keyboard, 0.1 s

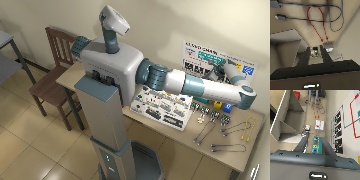R 356 1311 1192, -48 82 31, 54 0 84, 60. L 15 1436 1340, 62 67 -41, 55 0 84, 44. Base. Camera 1528, -6 75 66, 100 8 0

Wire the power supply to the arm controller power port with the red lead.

L> d16 f1 k1 q3 l2
